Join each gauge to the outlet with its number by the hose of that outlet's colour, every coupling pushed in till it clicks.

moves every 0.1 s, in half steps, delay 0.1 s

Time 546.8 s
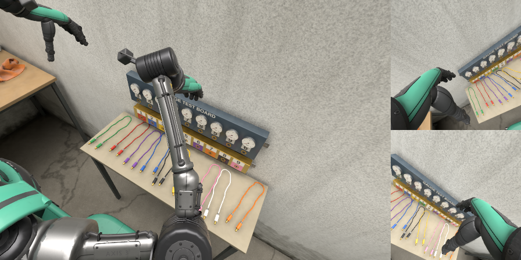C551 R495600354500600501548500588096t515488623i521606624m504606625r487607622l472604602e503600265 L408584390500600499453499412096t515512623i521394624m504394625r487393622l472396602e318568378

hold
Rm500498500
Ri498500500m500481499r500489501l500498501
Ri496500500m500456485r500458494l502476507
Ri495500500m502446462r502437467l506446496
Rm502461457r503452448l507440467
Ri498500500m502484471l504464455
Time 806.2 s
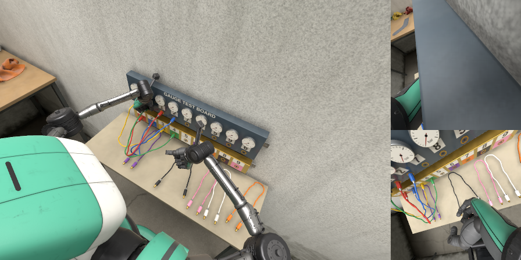C551 R488674357414547522552581529015t517525606i517568607m506543574r490540566l478539559e559649268 L455687433537592511584471455000t512460603i519437607m506455562r490457556l478458551e386651373

hold
L498502504t509478484i506529480
L502500502t508481488i505526484m500499499r500499499
Lt507485491i504523487l500499499
Lt506488494i503519491m500499499
Lt505491496i502514493
L504500504t505494497i501511495
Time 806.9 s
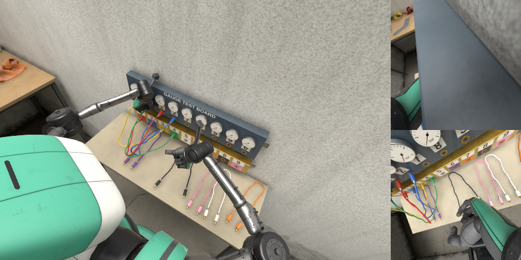C551 R488674358414547522552581529015t517525606i517568607m506543574r490540566l478539559e559649268 L454687433537592511585471455001t512462604i519439607m506454561r490456555l478458550e386651373

L506500505t505494498i502510496m500501501l500500501
Lt505494498i502509496r500501500
L506500505t504494498
L507500507t503495498i501508496r500500501
Li501508497l501501500
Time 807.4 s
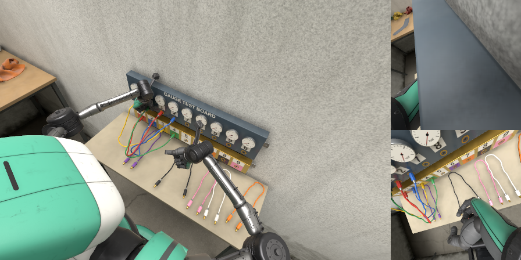C551 R488673358414547522552581529015t517525606i517568607m506543574r490540566l478539559e559649268 L455687433537592511585471455002t514464604i518439608m506455562r490457556l477458551e387651373

L507500507i501507497
Lt502495499
hold
L506500505
hold
Lt502496499i501506497
L504500502t502497499i501505498
L502498500t503498500
L502498498t503499500i501504498m500500501r500501500l500500501
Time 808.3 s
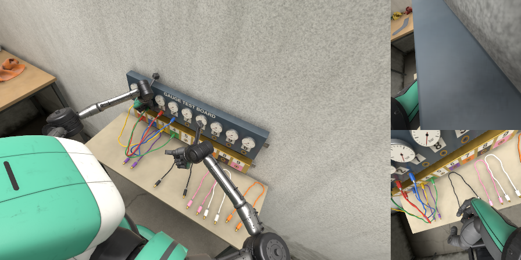C551 R488674358414547522552581529015t517525606i517568607m506543574r490540566l478539559e559649268 L455687434538592512584471455003t514464605i518438608m506455562r490456556l478458551e387651373

L500498498m500501502r500501501
Lt502499500i501503499m500501503r500501502l501501502
Lm500501503r500501502l501501502
L500496496i500503499m500500503r500501502l501501502
L500496494t501499500r500501502
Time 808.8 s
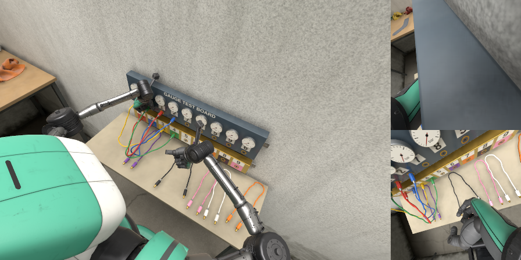C551 R488674358414547522552581529015t517525606i517568607m506543574r490540566l478539559e559649268 L455687433537592511584471455004t516466606i518438608m506456567r490458559l479460553e386651373

L497498492m500500502l500500502
L493498489
L491498485r500500501
L491498485
L493500487m500500501
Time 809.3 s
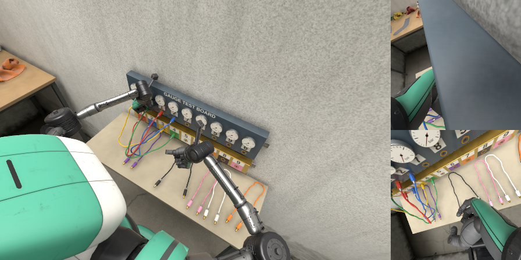C551 R488674358414547522552581529015t517525606i517568607m506543574r490540566l478539559e559649268 L453687430537592511584471455003t517466606i518439608m506456568r490459561l478460555e384652373

L495500488
L495500492
L498500496
hold
hold
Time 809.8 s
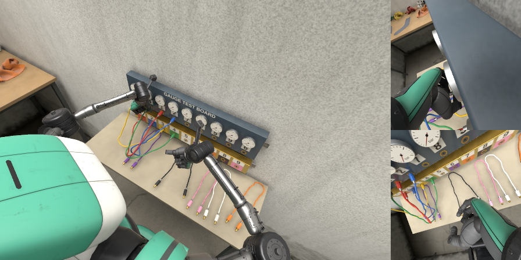C551 R488674358414547522552581529015t517525606i517568607m506543574r490540566l478539559e559649268 L452687429537592511585471455003t517466606i518439608m506456569r490459561l478460555e382652373

L502502500
L502504500
L502504500e500494502
L502506502
hold
hold
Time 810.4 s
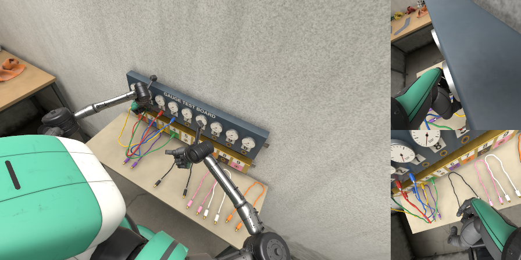C551 R488674358414547522552581529015t517525606i517568607m506543574r490540566l478539559e559649268 L452687429537592511585471455003t516466606i518439607m506456569r490459561l478460555e383651373

hold
Lt500495498i501503499r500500501
Lt500491496i501506498m500500499r499500500
Lt500489494i501508496m500500497r499499498l500500498
Lt500490495
L500500500m500500497r500499497l501499498
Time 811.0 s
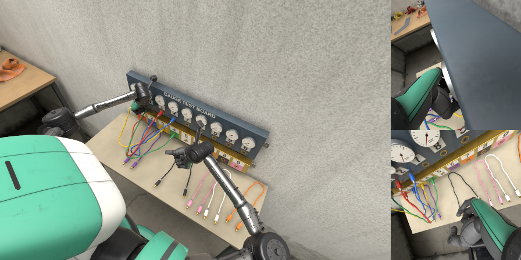C551 R488674358414547522552581529015t517525606i517568607m506543574r490540566l478539559e559649268 L453688430537592511585472455002t516464605i518440607m506456566r490458559l478460553e383651373

Li502509497m500499497l501499498
L498498502r500499497l500499498
L498496502
hold
hold
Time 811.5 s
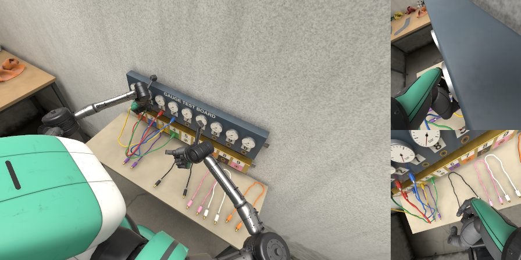C551 R488674358414547522552581529015t517525606i517568607m506543574r490540566l478539559e559649268 L452687430537592511585471455002t515464605i519440608m506455563r490457556l478458551e382651373

hold
L500496500
L500494500
L500494502
L500494502
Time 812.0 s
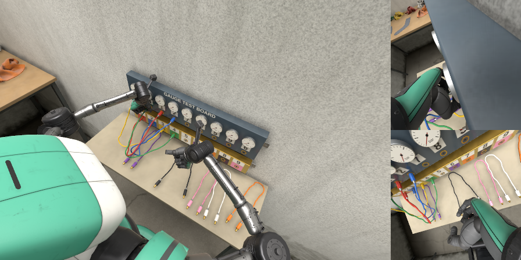C551 R488674358414547522552581529015t517525606i517568607m506543574r490540566l478539559e559649268 L452687430537592511585471455002t515464605i519439608m506455563r490457556l478458551e382651373

L502494502
L504496504
L504498506
L504498506
L504498506
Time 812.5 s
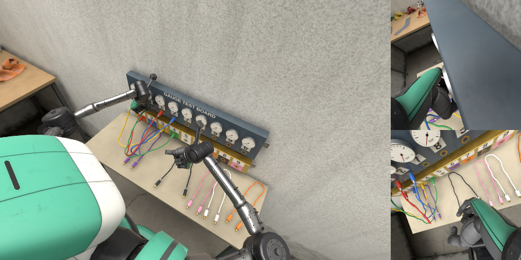C551 R488674358414547522552581529015t517525606i517568607m506543574r490540566l478539559e559649268 L452686430537592511585471455002t514464605i519439608m506455563r490457556l478458551e383651373

L507500507t501491495i501509495m500500499
hold
hold
hold
L504498502498496500500
L506498502498492502500
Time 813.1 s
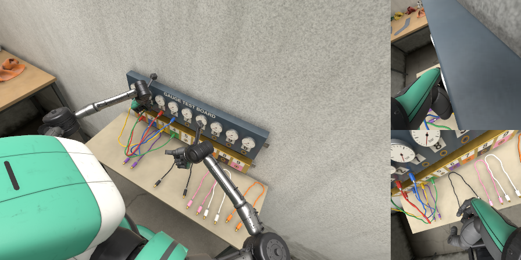C551 R488674358414547522552581529015t517525606i517568607m506543574r490540566l478539559e559649268 L453686431537592511585471456001t512463605i518439608m506455562r490457556l478458551e384651373

L508498501496490502500
L510498501496490502500
L510498501498490500500
hold
L506498502500498500500
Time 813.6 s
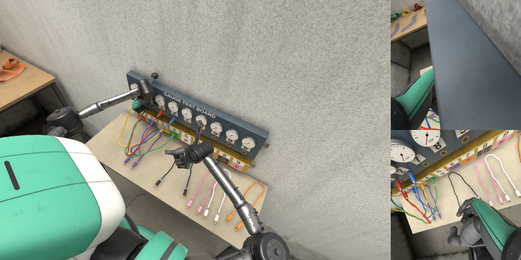C551 R488674358414547522552581529015t517525606i517568607m506543574r490540566l478539559e559649268 L453686431535593512589471464001t512463604i518439608m506455562r490457556l478458551e387651374

hold
hold
L506498503498498500500
L508498505
L508498505498496500500
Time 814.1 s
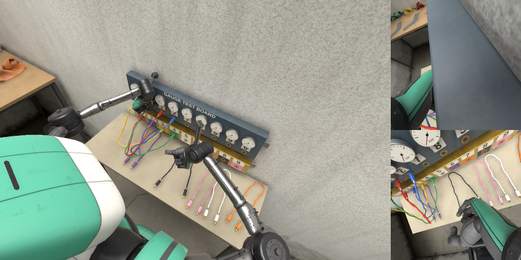C551 R488673358414547522552581529015t517525606i517568607m506543574r490540566l478539559e559649268 L454686431534593512590471466001t512463604i518438608m506455562r490457556l478458551e388651374

L508498505500496502500
L509500507
L509500507500500500500
L508500505
hold
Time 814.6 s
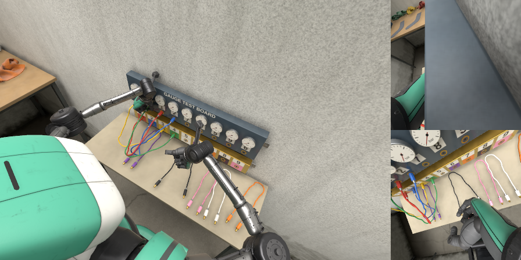C551 R488674358414547522552581529015t517525606i517568607m506543574r490540566l478539559e559649268 L454686431534593513590472468001t512463604i518438608m506455562r490457556l478458551e390651374

Lt503493497i502511495
hold
Lt502495498i501509496
L504502502506508498500t501498499i501503499
L500504500511516493500t500501500i500499500
L496506498515520491500t500502500i500499500
L494504497515518493500i500499500
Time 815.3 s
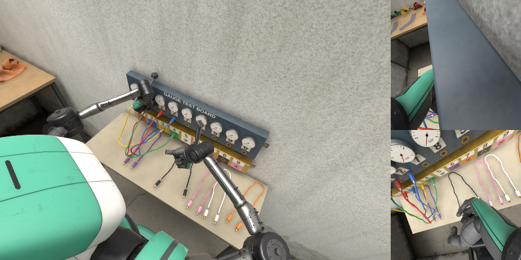C551 R488674358414547522552581529015t517525606i517568607m506543574r490540566l478539559e559649268 L454686432539591516586470459003t512464604i518436609m506455562r490457556l478458551e384652373

L494504497510512495500t500503500i500498499
L494502495t500507501i499495499m500500502r500501501l500501501
L494500495t503510503m500501506r500500503l500500503
L495500492t504507502m500502507r500501504l500501503
L493500487t504503501m500501507r500503504l501502506
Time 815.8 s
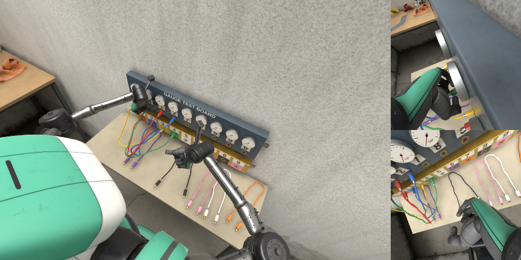C551 R488674358414547522552581529015t517525606i517568607m506543574r490540566l478539559e559649268 L453687430542589518583470453015t515474606i517431608m506457569r490458560l478459554e379653372

L490498479m500500505r500502505
L486498475i500501500m500499504r500500504l500500503
L488500477r500499503l500500502
L493500487t501500500r500500502
Ll501500501
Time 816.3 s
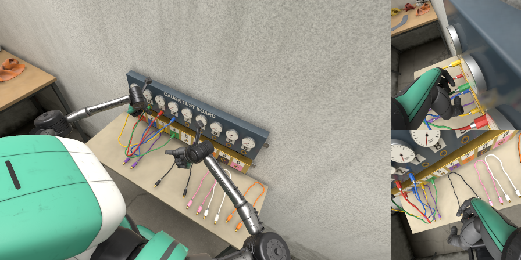C551 R488674358414547522552581529015t517525606i517568607m506543574r490540566l478539559e559649268 L450687425542589518583470453016t517475606i517432608m506456574r490459565l478461559e375653371

Lr500501501
Lr500500501
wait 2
Lt500495500i500505500
hold
Li500505500
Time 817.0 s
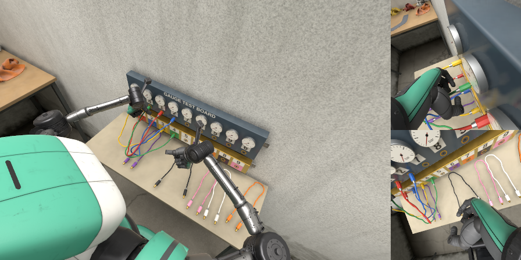C551 R488674358414547522552581529015t517525606i517568607m506543574r490540566l478539559e559649268 L450687425542589517583470453012t517472606i517435608m506456574r490460566l479460559e375653371

Lt500498500i500505500
Li501505500
Lt500498500i501505500
Lt500497500i500505500
Lt500496500i500505500
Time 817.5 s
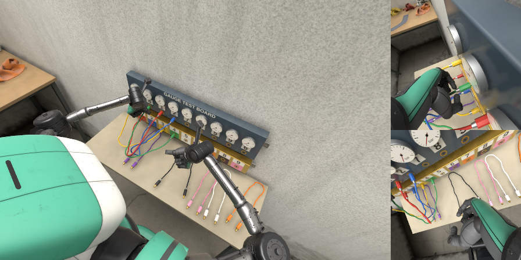C551 R488674358414547522552581529015t517525606i517568607m506543574r490540566l478539559e559649268 L450687425542589517583470453004t517468607i519442608m506456574r490460566l479460559e375653371

Lt500496500i500500499
Lt500496500
hold
Lt500497499
Lt500502499
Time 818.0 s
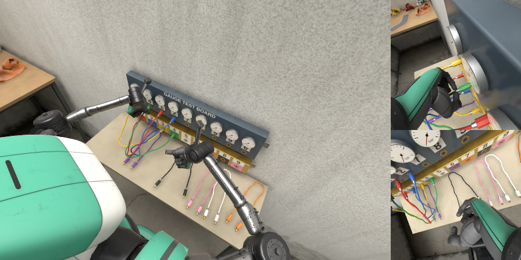C551 R488674358414547522552581529015t517525606i517568607m506543574r490540566l478539559e559649268 L450687425542589517583470453000t517463607i518443608m506456574r490460566l479460559e375653371

Lt501498498i501504499m500500499r500500499l500500499
Lm500500498r500500498
Lr500500498l500500498
Lt500497499i500503498m500500498r500500498
Lt500496499i500504498
Lt501495498i501505498l501500499
Lm500500499r500499499
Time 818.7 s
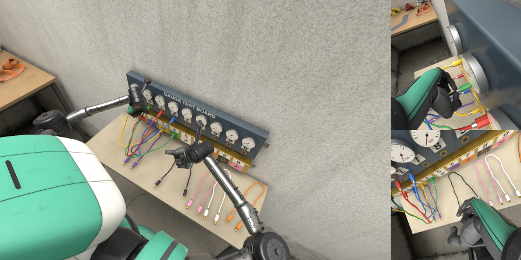C551 R488674358414547522552581529015t517525606i517568607m506543574r490540566l478539559e559649268 L450687425542589518583470453000t518462606i519444608m507456571r490460563l479460557e375653371

Lt501494497i501506497
L504498504t501493496i501507496m500500499l500500499
L509498507t501492496i501508496r500500499
L511498509m500500499
L511496513t502491495i502509495
L513496515
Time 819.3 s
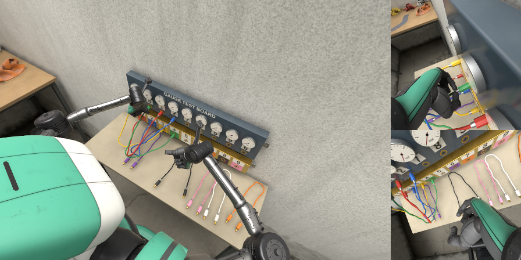C551 R488673357414547522552581529015t517525606i517568607m506543574r490540566l478539559e559649268 L451687426541589517583470453000t516462606i519444608m507456569r490459562l479460556e377653371

L513496515t503490495i502511494e510492505
L515496515t503489494
L517496517i502512493
L520496520
L522494522t503488493i501514491m500500499
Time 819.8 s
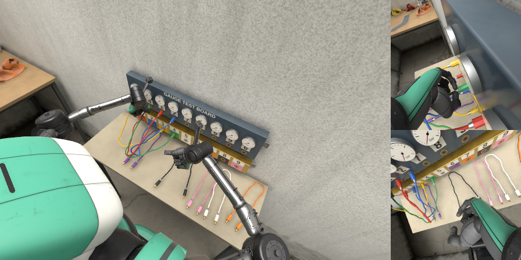C551 R487673357415547522552580529015t517525606i517568607m506543574r490540566l478539559e559649268 L450687427541590517584471455000t518462606i525443609m507456569r490459562l479460556e378652371

hold
hold
Lt504487493i503516491r500499499l500499499
hold
R506502503500496498500 L515500509t504490494i503515492
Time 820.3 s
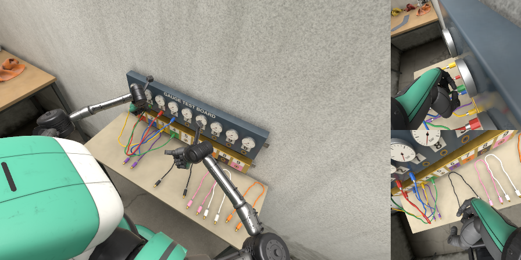C551 R487673357415547522552580529015t517525606i517568607m506543574r490540566l478539559e559648268 L452686428541589518584471454000t516460605i518442608m507456568r490459561l478460555e379652372

R512502501502486494500 L513500507t502499498i501505496m500500502r500500502l500500501
R522502496503476490500 L510502503t502510501i500494499r500502503l501502503
R529502488505466486500 L506502500t501514503i499490500m500500502r500501504l500501504
R539500481509456483500 L502500498t500514504i498490501m500500502r500501503l500501503
R546500474512448481500 Lt500506500i499492501m500500504
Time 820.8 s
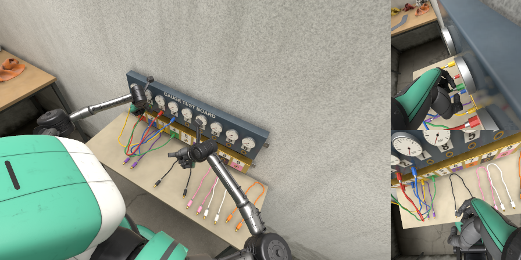C551 R495674353417556501550573547015t517525606i517568607m506543574r490540566l478539559e560647267 L453686428542589518583470453015t517474608i517432608m507456572r490460565l478461559e378652372

R550500470516444479500 Li500498500
R553500465518442478500 Li500501500
R557498463521440482500 L493494489
R557498463523440484500 L486486473500502500500
R557500463525440486500 L478476456502508502500
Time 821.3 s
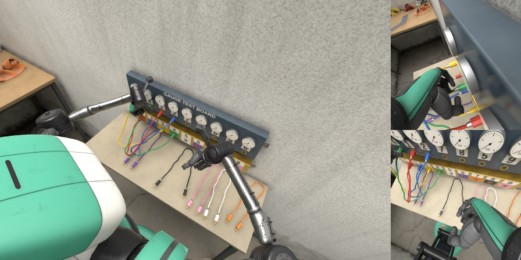C551 R509674343436572474528554580015t517525606i517568607m506543574r490540566l478539559e562645258 L450685424542589517583471452016t517474606i517431608m507456574r490460566l478461559e376652371

R557500463527440490500 L475468438502516502500
R557500463528440494500 L484460423502528502500
R557500463528440496500 L497458414502542502500e449476484
R557500463528440500500 L513458415504554504500
R559500465528440502500 L525462420506562503500
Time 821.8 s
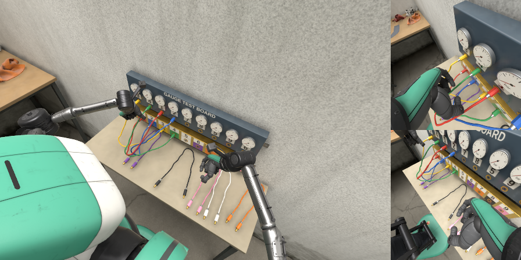C551 R524675333456582464483531593015t517525606i517568607m506543574r490540566l478539559e563644247 L449675404544590507563475426016t517474606i517432608m507456574r490460566l478461559e363648367

R557502465527440506500 L534468427506564502500
R553500465527442508500 L539472435506566502500
R548500470523446510500e501496490 L541476442506568500500
R542500472519452510500 L544480446508568499500
R536500477517458511500 L544484448508568499500e490492497
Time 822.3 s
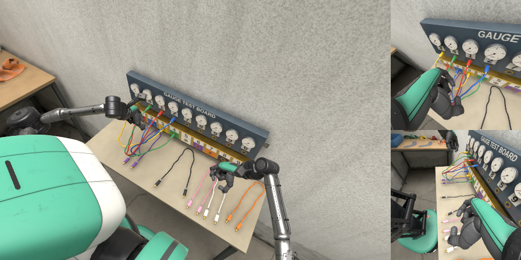C551 R536675326466587464443511581015t517525606i517568607m506543574r490540566l478539559e563644243 L457669388542590488516480403016t517474606i517432608m507456574r490460566l478461559e359646366

R531500481515464509500 L544486450506570498500
R521500486511470509500 L542490454506570496500
R513500491507478507500 L541494457506570496500
R508500495504486504500 L541496459505570494500
R504500498 L539500459505570494500
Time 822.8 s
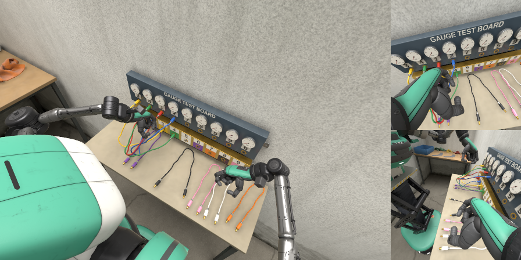C551 R542675322469588465425500566015t517525606i517568607m506543574r490540566l478539559e562645245 L468667375531590470456486411016t517474606i517432608m507456574r490460566l478461559e359646366

R500500500500498500500 L535504461503570494500
L533508461503570494500
L533510461501570492500
L531514461501572492500
L527514464501570492500
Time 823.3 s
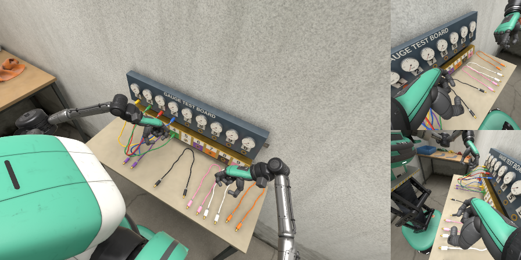C551 R542675322469588465424500565015t517525606i517568607m506543574r490540566l478539559e562645245 L476669364514590458411492455016t517474606i517432608m507456574r490460566l478461559e366651368

L525516466499568492500
L521516468500564494500
L520516470500558494500
L516514475500550494500
L512514479498542496500
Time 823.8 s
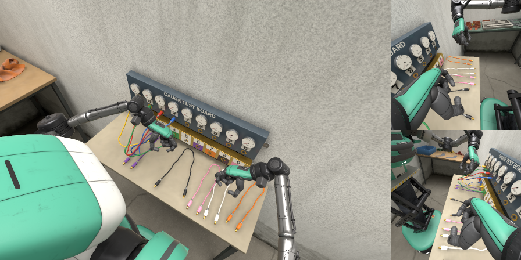C551 R542675322469588465424500565015t517525606i517568607m506543574r490540566l478539559e562645245 L480673356495589454400498507016t517474606i517432608m507456574r490460566l478461559e380657370

L509512483498534496500
L505510488498526498500
L503506492500516498500
L502502496500508500500
hold
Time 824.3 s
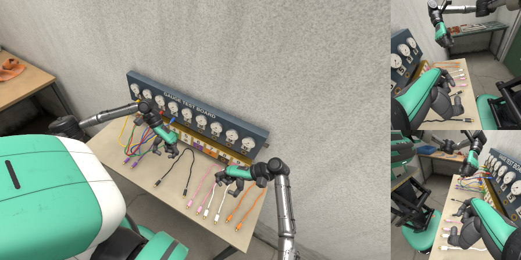C551 R542675322469588465424500566015t517525606i517568607m506543574r490540566l478539559e562645245 L481675354487588455404500528016t517474606i517432608m507456574r490460566l478461559e386659370

hold
hold
B500496500
B500486500
B500475500
B500469500
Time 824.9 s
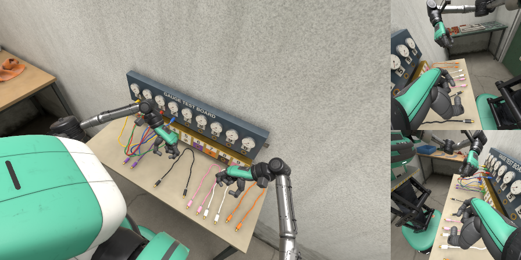C551 R546675320469588464424500565015t517525606i517568607m506543574r490540566l478539559e567645243 L486675351488588455404501527016t517474606i517432608m507456574r490460566l478461559e390659368

R511502493500500502500 B500473500
B500485500
hold
hold
hold
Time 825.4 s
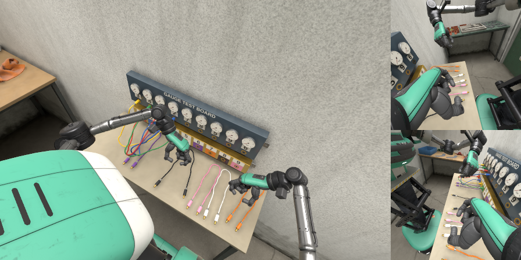C551 R552675316469588465424500566015t517525606i517568607m506543574r490540566l478539559e573645239 L492675348487588455404500528016t517474606i517432608m507456574r490460566l478461559e397659364

hold
hold
hold
hold
hold
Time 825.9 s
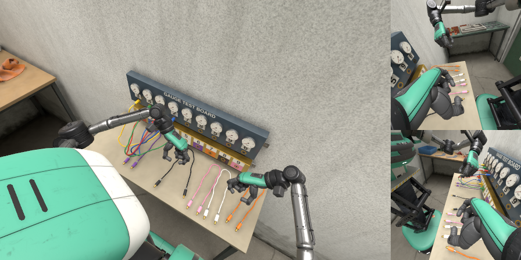C551 R553675316469588465424499566015t517525606i517568607m506543574r490540566l478539559e573645239 L492675347487588455404500528016t517474606i517432608m507456574r490460566l478461559e397659364

hold
hold
R502518498500494500500 L509516493
R500536498500490500500 L517534489
R498558500500486500500 L525556486
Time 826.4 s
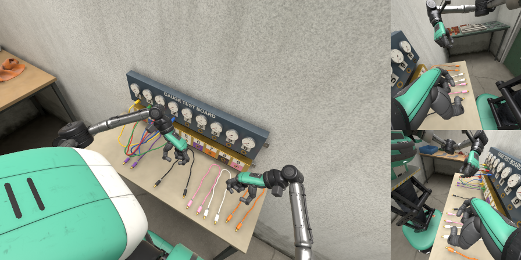C551 R552679316470588463422500563015t517525606i517568607m506543574r490540566l478539559e573646240 L493678347487588455404500527016t517474606i517432608m507456574r490460566l478461559e397660364

R496574500500482500500 L533570483
R496594500500478500500 L538584479
R496608498500478500500 L542592474
R496612498502478500500 L540590475
R496610498502478500500e485534531 L536582477
